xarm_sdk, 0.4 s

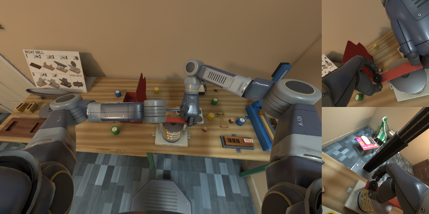R 428 -112 211, 0 0 -100, -100 0 0, 34, tips 15 22 124, 24 71 125, 6 71 125, -10 40 65, -21 39 60. L 430 44 211, 0 0 -100, -99 -17 0, 33, tips 15 -23 125, 23 -71 125, 6 -71 125, -10 -40 66, -21 -39 59. Base. Camera 108 6 715, 60 5 -80, 8 -100 0
right.set_servo_cartesian([427.7, -112.2, 211.2, 179.8, -0.1, -90.0])
right.set_gripper_position(300)
right.move_thumb(15.3, 22.1, 124.2)
right.move_index(23.6, 70.6, 125.0)
right.move_middle(6.4, 71.2, 125.4)
right.move_ring(-9.8, 39.7, 65.4)
right.move_little(-21.3, 38.9, 59.6)
left.set_servo_cartesian([429.9, 43.5, 211.4, -180.0, 0.0, -80.5])
left.set_gripper_position(295)
left.move_thumb(15.1, -22.6, 124.6)
left.move_index(23.4, -70.8, 125.2)
left.move_middle(6.3, -70.9, 125.3)
left.move_ring(-9.7, -39.8, 65.5)
left.move_little(-21.0, -38.8, 59.3)
base.move(0.0, 0.0, 0.0)

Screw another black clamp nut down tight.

right.set_servo_cartesian([428.1, -112.3, 211.2, 180.0, -0.1, -90.8])
right.set_gripper_position(201)
right.move_thumb(15.4, 27.8, 124.2)
right.move_index(23.6, 65.2, 125.0)
right.move_middle(6.4, 63.6, 125.5)
right.move_ring(-9.8, 39.2, 64.7)
right.move_little(-20.7, 39.5, 59.7)
left.set_servo_cartesian([430.2, 43.5, 211.2, -180.0, 0.3, -80.9])
left.set_gripper_position(211)
left.move_thumb(15.1, -24.5, 123.7)
left.move_index(23.4, -64.9, 125.2)
left.move_middle(6.3, -63.3, 125.3)
left.move_ring(-9.7, -39.9, 65.1)
left.move_little(-20.7, -38.8, 59.3)
base.move(0.0, -0.1, 0.0)
